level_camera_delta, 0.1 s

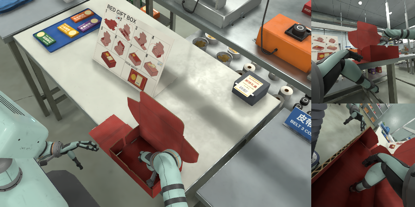R -40 1055 527, 2 100 4, -64 -2 77, 70, tips 13 -2 104, 17 81 105, 3 81 106. L -283 1072 576, 77 47 -42, -63 58 -52, 81, tips 13 11 103, 18 -89 104, 3 -90 105. Base. Camera 1870, -1 78 62, 100 1 0

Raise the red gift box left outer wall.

R501510499500500501485t500511501i500500499m501492501 L500521496489488493500t500500500i500500500m500500500 B500500500
